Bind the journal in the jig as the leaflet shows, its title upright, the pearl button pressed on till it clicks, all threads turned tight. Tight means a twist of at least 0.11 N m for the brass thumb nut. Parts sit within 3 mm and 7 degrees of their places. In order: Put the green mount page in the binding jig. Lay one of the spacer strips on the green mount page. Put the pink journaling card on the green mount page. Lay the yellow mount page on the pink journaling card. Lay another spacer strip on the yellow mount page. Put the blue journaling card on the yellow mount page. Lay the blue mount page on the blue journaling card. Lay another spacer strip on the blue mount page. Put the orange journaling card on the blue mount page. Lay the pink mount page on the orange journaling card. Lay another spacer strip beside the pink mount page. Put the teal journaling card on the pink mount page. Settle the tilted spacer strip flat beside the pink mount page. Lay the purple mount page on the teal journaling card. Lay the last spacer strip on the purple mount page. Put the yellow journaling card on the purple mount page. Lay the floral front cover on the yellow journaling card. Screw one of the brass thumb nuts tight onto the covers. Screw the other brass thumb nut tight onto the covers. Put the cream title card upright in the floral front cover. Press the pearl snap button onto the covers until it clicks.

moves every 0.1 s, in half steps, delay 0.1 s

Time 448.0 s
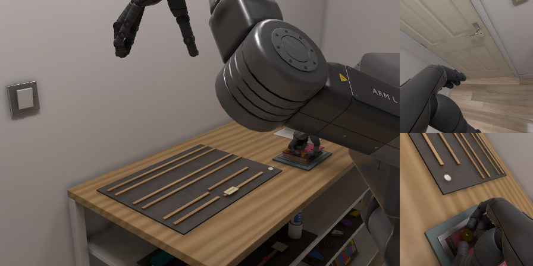C521 R592655597500600500401500515010t518530607i518564608m507544574r490540566l479539559e655606530 L482531424500600500600500492096t515512623i521394624m504394625r487393622l472396602e519528358

Rt500498499i500499499
Rt500500498i500497498m500500499r500500499l500500499
Rt500503498i500496498m500500497r500500497l500500497
hold
Rt500504499i500496499m500500497r500500497l501500497
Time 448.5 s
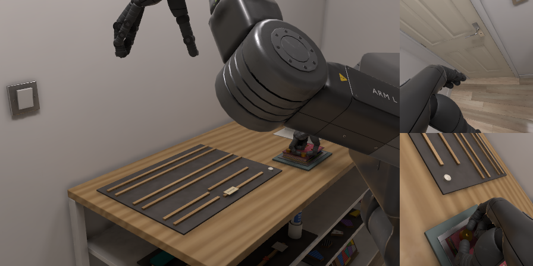C521 R592655597500600500401500515008t518531606i518562607m507544572r490541564l479539557e655606530 L482531424500600500600500492096t515512623i521394624m504394625r487393622l472396602e519528358

Ri501495499m500500497r500500497l501501497
Rt500504498i501495498m500500497
Rm500500497r499500497l500500498
Rm500500497r499500497l500500498
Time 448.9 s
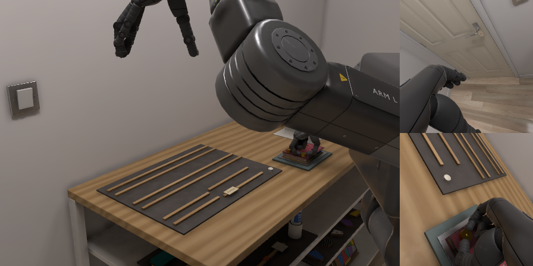C521 R592655597500600500401500515007t518531606i518562608m507544568r490540560l479540554e655606530 L482531424500600500600500492096t515512623i521394624m504394625r487393622l472396602e519528358

hold
Rt501504499m500500497r500501497l500501498
hold
Rm500500497
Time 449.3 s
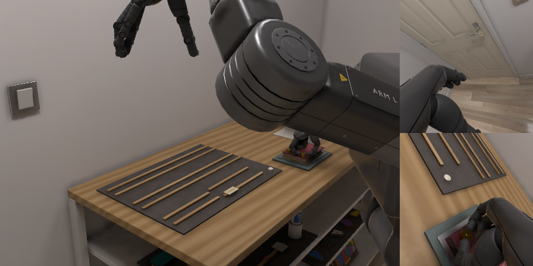C521 R592655597500600500401500515007t518531606i518562608m507544565r490541557l479541552e655606530 L482531424500600500600500492096t515512623i521394624m504394625r487393622l472396602e519528358

Rt500504498m500501498r500501499l500501499
hold
hold
Rr500502499
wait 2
Rt500503499i500498499m500500501r500499501l500500501
Rt500498500i500504500m500500502r500498502l500499502
Rt499497500i501505500m500500503r500499503
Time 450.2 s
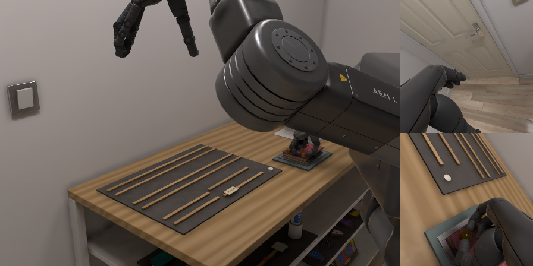C521 R592655597500600500401500515008t518531606i518563608m507545564r490542557l478541552e655606530 L482531424500600500600500492096t515512623i521394624m504394625r487393622l472396602e519528358

Rt495498500i505503500r500499503l501499502
Rt491501500i509499500m500500502
Rt489503500i511496500m500500502l501500502
Rt492503500i507495500r500500501
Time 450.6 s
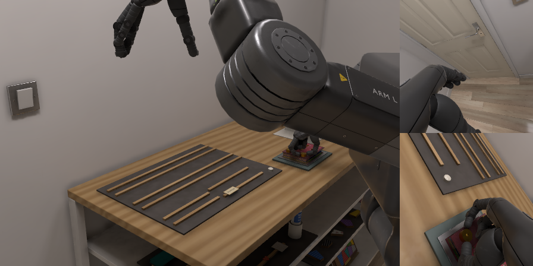C521 R592655597500600500401500515010t509530606i527564608m507545567r490541560l479540554e655606530 L482531424500600500600500492096t515512623i521394624m504394625r487393622l472396602e519528358

Rt498504499i502495499m500500502r500500501
Rt503507499i497493498r500500501
Rt505508499i495492498r500500501
Rt505505499l500500501
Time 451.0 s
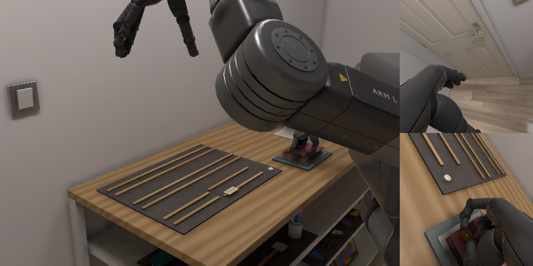C521 R592655597500600500401500515002t507535606i528558607m507545569r490541561l479540555e655606530 L482531424500600500600500492096t515512623i521394624m504394625r487393622l472396602e519528358

Ri496496498
Rt506504498
Rt507504498i495497497m500500501
Rt508504497i495496497r500500501
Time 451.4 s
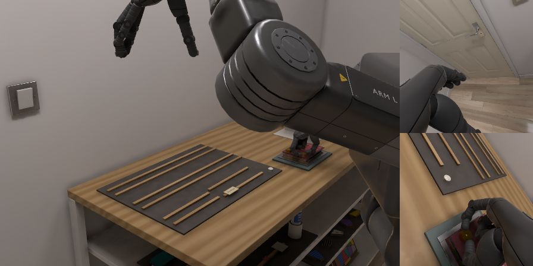C521 R592654597500600500401500515004t510534607i526560608m507545569r490541561l479540556e655606530 L482531424500600500600500492096t515512623i521394624m504394625r487393622l472396602e519528358

Rt508504497i495496497
Rt507504497i495495497
Rt507504497
hold
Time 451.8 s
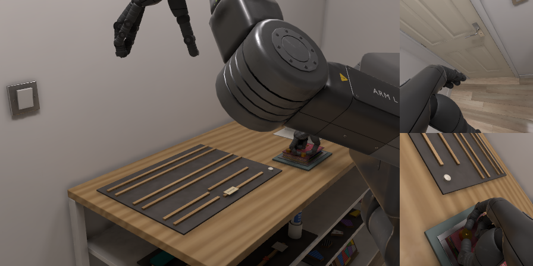C521 R592655597500600500401500515007t518532607i518563608m507545570r490541562l479540556e655606530 L482531424500600500600500492096t515512623i521394624m504394625r487393622l472396602e519528358

Rt503498500i499500500
Rt502497500i500503500
Rt501497500i500504500
Rt497498500i503503500
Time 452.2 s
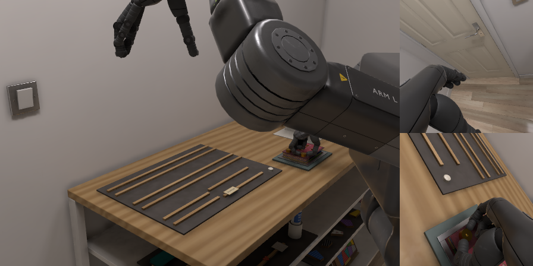C521 R592655597500600500401500515011t520529606i518565608m507545570r490541562l479540556e655606530 L482531424500600500600500492096t515512623i521394624m504394625r487393622l472396602e519528358

Rt491500500i507500500
Rt488502500i511497500
Rt489503500i510496500
Rt494504499i504495499
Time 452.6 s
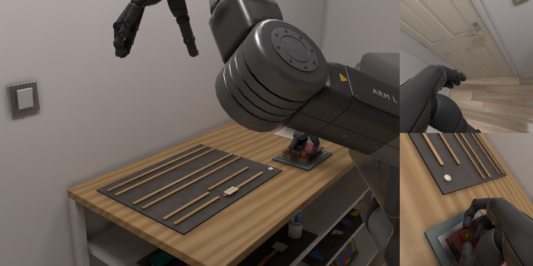C521 R592655597500600500401500515009t508530606i529564608m507545570r490541562l479540556e655606530 L482531424500600500600500492096t515512623i521394624m504394625r487393622l472396602e519528358

Rt500506499i498493498
Rt504508499i495492498
Rt506506499
hold
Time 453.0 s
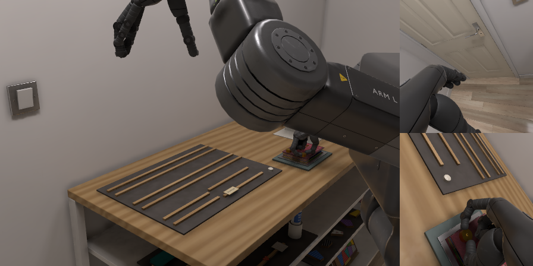C521 R592654597500600500401500515002t508535607i527559608m507545570r490541562l479540556e655606530 L482531424500600500600500492096t515512623i521394624m504394625r487393622l472396602e519528358

Rt506504498i497496497
Rt506503498i495496497
Rt507503498i495496497
Rt508504497i495496497
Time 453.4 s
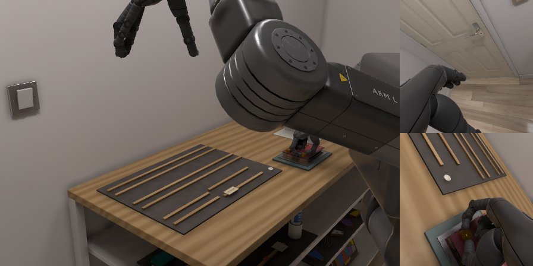C521 R592655597500600500401500515004t511534607i524561608m507545570r490541562l479540556e655606530 L482531424500600500600500492096t515512623i521394624m504394625r487393622l472396602e519528358

Rt508504497i496495497
Rt507504497i496494497
Rt506504497
Rt503498500i498499500
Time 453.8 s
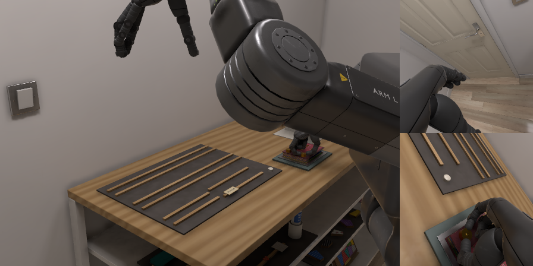C521 R592655597500600500401500515007t517532606i518563608m507545570r490541562l479540556e655606530 L482531424500600500600500492096t515512623i521394624m504394625r487393622l472396602e519528358

Rt503498500i499502500
Rt502497500i499504500
Rt500498499i501503499
Rt494499499i506501499
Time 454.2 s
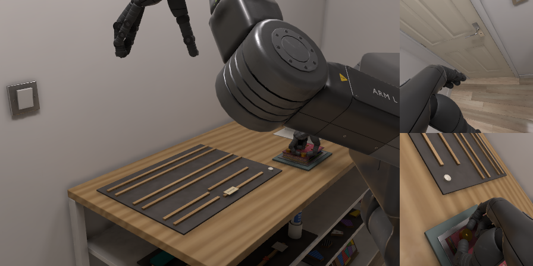C521 R592655597500600500401500515011t519529606i518566608m507545570r490541562l479540556e655606530 L482531424500600500600500492096t515512623i521394624m504394625r487393622l472396602e519528358

Rt489501500i510498500
Rt487502500i511496500
Rt492503500i507495500
Rt499505500i501494499
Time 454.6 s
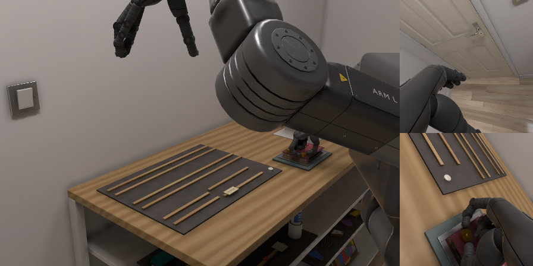C521 R592655597500600500401500515007t506531606i530561608m507545570r490541562l479540556e655606530 L482531424500600500600500492096t515512623i521394624m504394625r487393622l472396602e519528358

Rt504508499i496493498
Rt505508499i495493498
Rt505505499
Ri496496498
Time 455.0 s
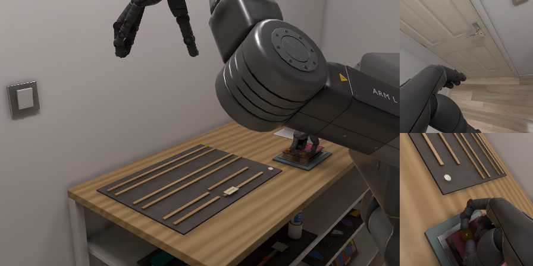C521 R592655597500600500401500515002t508535607i528559608m507545570r490541562l479540556e655606530 L482531424500600500600500492096t515512623i521394624m504394625r487393622l472396602e519528358

Rt506503498
Rt506503497i495496497
Rt507504497i495496497
Rt508504497i495495497
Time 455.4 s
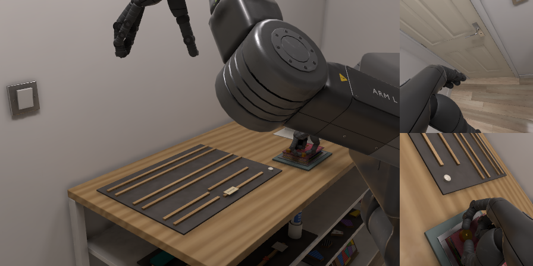C521 R592655597500600500401500515005t512534607i523561609m507545570r490541562l479540556e655606530 L482531424500600500600500492096t515512623i521394624m504394625r487393622l472396602e519528358

Rt508504497i496494497
Ri497494497
Rt505505497
Rt503498500i499501500
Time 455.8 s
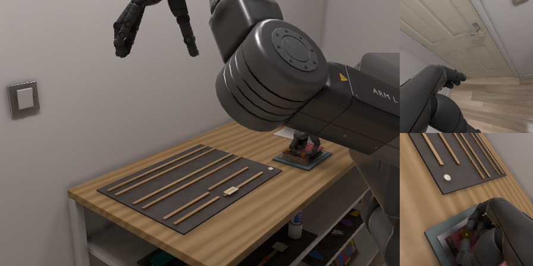C521 R592655597500600500401500515007t518532606i518562608m507545570r490541562l479540556e655606530 L482531424500600500600500492096t515512623i521394624m504394625r487393622l472396602e519528358

Rt502497500i499504500
Rt501497500
Rt496498499i503502499
Rt491500500i509499500
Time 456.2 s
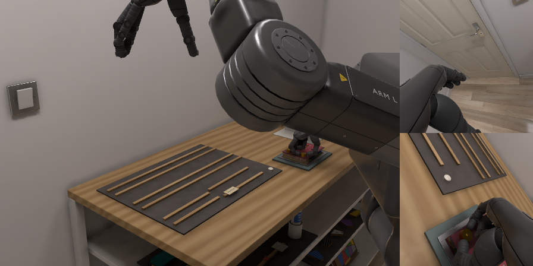C521 R592655597500600500401500515012t518529606i518566608m507545570r490541562l479540556e655606530 L482531424500600500600500492096t515512623i521394624m504394625r487393622l472396602e519528358

Rt488502500i512497500
Rt490503500i509495500
Rt495505500i503495499
Rt502507499i498493498
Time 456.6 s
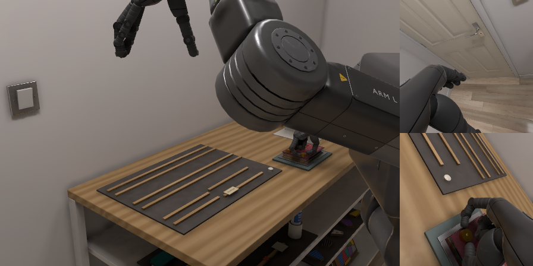C521 R592655597500600500401500515007t506532606i530561608m507545570r490541562l479540556e655606530 L482531424500600500600500492096t515512623i521394624m504394625r487393622l472396602e519528358

Rt505508499i495492498
Rt506505499
Ri496496498
Rt506504498
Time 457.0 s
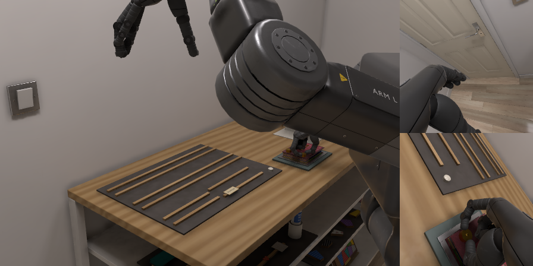C521 R592654597500600500401500515002t508535607i527559608m507545570r490541562l479540556e655606530 L482531424500600500600500492096t515512623i521394624m504394625r487393622l472396602e519528358

R498500499t507503498i496496497
Rt507503498i495496497
Rt508504497i495496497
Rt508504497i495495497
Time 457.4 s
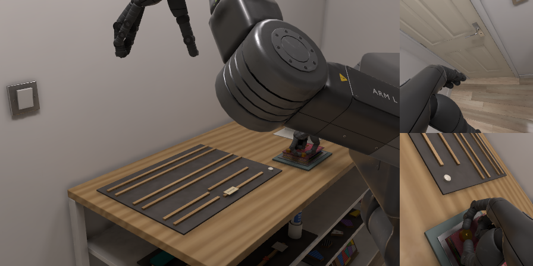C521 R592655597500600500401500515005t512534607i523562609m507545570r490541562l479540556e655606530 L482531424500600500600500492096t515512623i521394624m504394625r487393622l472396602e519528358

Rt507504497i496494497
Rt506504497
Rt504504498i500494497
Rt503501499i500498499
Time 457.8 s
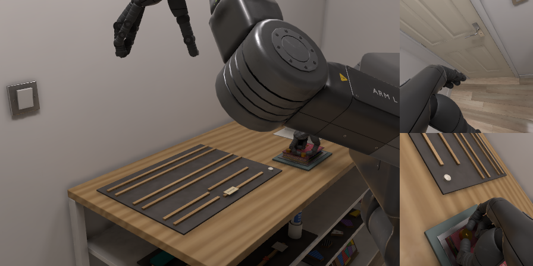C521 R592655597500600500401500515007t517532606i518562608m507545570r490541562l479540556e655606530 L482531424500600500600500492096t515512623i521394624m504394625r487393622l472396602e519528358

Rt503498500i500503500
Rt502497500i499505500
hold
hold
Rt499499500
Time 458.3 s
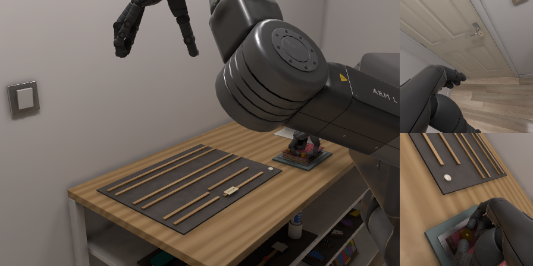C521 R592655597500600500401500515013t519529606i517567608m507545570r490541562l479540556e655606530 L482531424500600500600500492096t515512623i521394624m504394625r487393622l472396602e519528358

Ri501500500
Ri500500499m500500501
Rt499498500m500499504r500500502l500500502
Rt499498500l500498503
Rm499499503
Rr499500502l500500501
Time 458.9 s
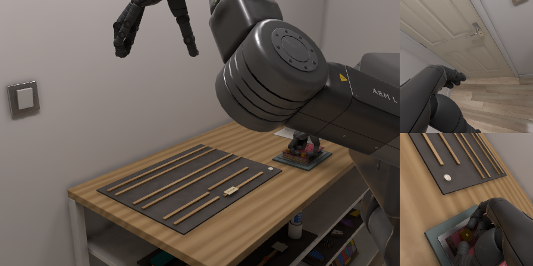C521 R592655597500600500401500515014t518527606i517567607m506544573r490541564l478539559e655606530 L482531424500600500600500492096t515512623i521394624m504394625r487393622l472396602e519528358

Rt500502500i500498500m500500501r500499502l500500501
R497496500t500505500i501496500
Ri501496500
Ri500496500
Rt500497500i500496501
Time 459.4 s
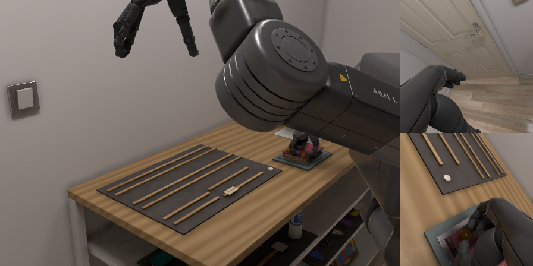C521 R592655597500600500401500515008t518530607i518563607m506544574r490540566l478539560e655606530 L482531424500600500600500492096t515512623i521394624m504394625r487393622l472396602e519528358

Rt500497500i499500500
Rt500505498i501495498m500500499r500500499l501501499
Rt501513495i502490494m500500497r500500497l501501497
Rt502517492i503485491
Rm500500497r500500497l501500497
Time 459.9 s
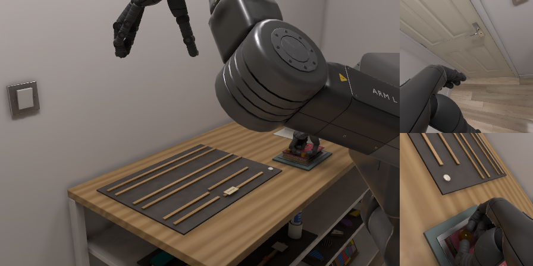C521 R592655597500600500401500515007t518531606i518561607m507544572r491540564l479540558e655606530 L482531424500600500600500492096t515512623i521394624m504394625r487393622l472396602e519528358

Rt502517492i504483491m500500497r500500497
Rm500500497l500500498
Rt502517491m500500497r499500497l500500498
Ri504483490m500500497l500500498
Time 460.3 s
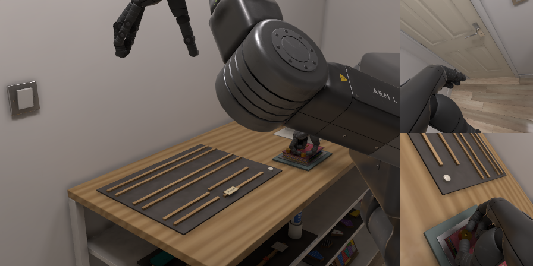C521 R592654597500600500401500515006t518531607i518561608m507544569r491540561l479540555e655606530 L482531424500600500600500492096t515512623i521394624m504394625r487393622l472396602e519528358

Rm500500497r500501497l500501498
hold
R498500499500512500500m500500497r500501498l500501498
R498500499500526500500
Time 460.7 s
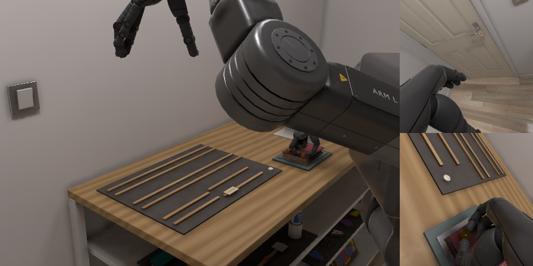C521 R592654597500600500401500515006t518531607i518561608m507544565r490541558l479541552e655606530 L482531424500600500600500492096t515512623i521394624m504394625r487393622l472396602e519528358

R500500497500536500500
R500500497500538500500m500501499r500501499l500501499
R498500499500536500500
R498500499500536500500
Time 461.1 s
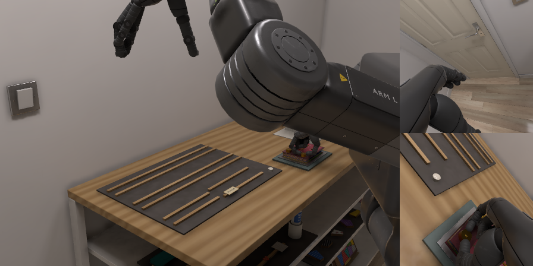C521 R592654597500600500409500542007t516531607i518561608m507545563r490542556l478542551e656609525 L482531424500600500600500492096t515512623i521394624m504394625r487393622l472396602e519528358

R498500499500538500500r499501499
R500500497500538500500
R500500497501536498500
R498500499501536498500
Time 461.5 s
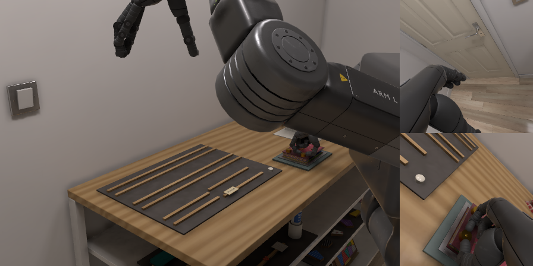C521 R592654597500600500423500564007t516531607i518561608m507545563r490543556l478542551e656612520 L482531424500600500600500492096t515512623i521394624m504394625r487393622l472396602e519528359

R498500499500524500500
R498500499500510500500
hold
hold
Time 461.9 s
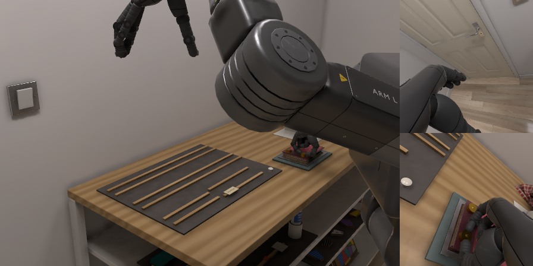C521 R592654597500600500430500572007t516531607i518561608m507545563r490543556l478542551e655614518 L482531424500600500600500492096t515512623i521394624m504394625r487393622l472396602e519528359

R498500499500514500500
R500500497500530500500
R500500497500536500500
R500500497501536498500
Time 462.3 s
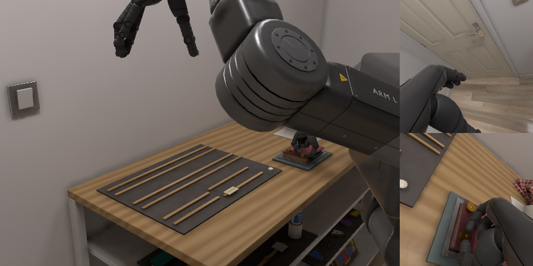C521 R592654597499600500443500582007t515531607i518561608m507545563r490543556l478542551e653617516 L482531424500600500600500492096t515512623i521394624m504394625r487393622l472396602e519528358

R500500497501538498500
R500500497500538500500
R500500497498536499500
R500500497498534499500
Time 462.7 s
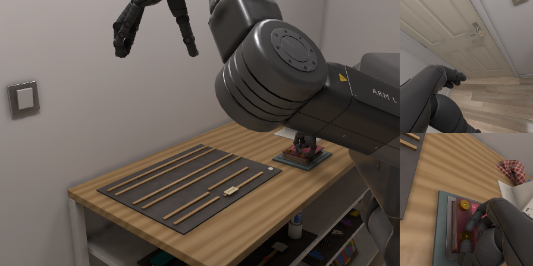C521 R592654597499600500463500593007t514532607i518561608m507545563r490543556l478542551e647622513 L482531424500600500600500492096t515512623i521394624m504394625r487393622l472396602e519528358

R500500497500524500500t507517490i504484490
hold
hold
R500500497498514499500
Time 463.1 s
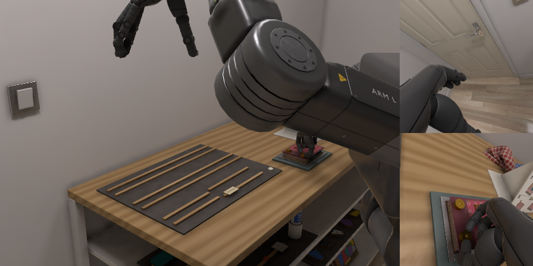C521 R592654596499600500475500597007t515532607i518561608m507545563r490543556l478542551e644625512 L482531424500600500600500492096t515512623i521394624m504394625r487393622l472396602e519528359

R500500497498530499500
R500500497501536498500
R500500497501534498500
R500500497500524500500
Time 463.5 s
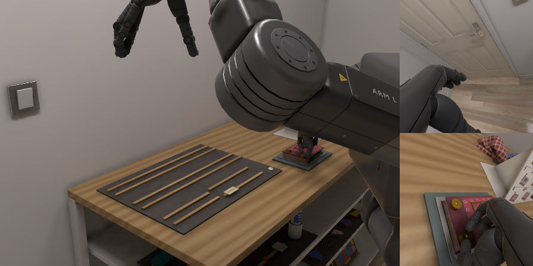C521 R592654596500600500494500600007t515532607i518561608m507545563r490543556l478542551e638628511 L482531424500600500600500492096t515512623i521394624m504394625r487393622l472396602e519528359

hold
hold
Rt506513493i503487493
Rt502505498i501495498
Rt500499500i499500500
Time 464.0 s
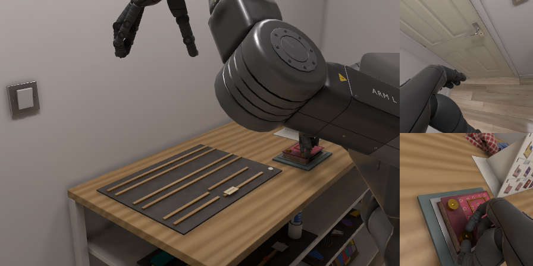C521 R592654596500600500501500600007t515532607i519561608m507545563r490543556l478542551e637629511 L482531424500600500600500492096t515512623i521394624m504394625r487393622l472396602e519528359

Rt499498500i499502500
Rt499497501i499502500
R498498499t500497501i500503500
Rt500496500i499505500m500500502r500499501l500499501
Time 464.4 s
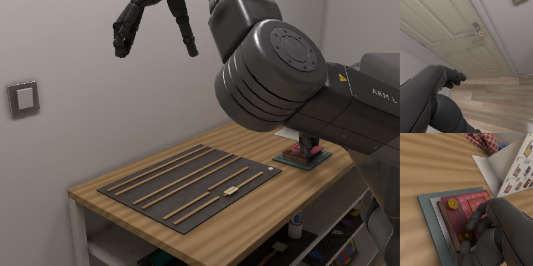C521 R592655596500600500502500600010t514529607i518563608m507545563r490543556l478542551e637629511 L482531424500600500600500492096t515512623i521394624m504394625r487393622l472396602e519528359

Rt501498499m500499506r501497503
Rt502499499m500498507r500498506l501498505
Rm500499507l501499504
Rm500500505r500500503l501499506
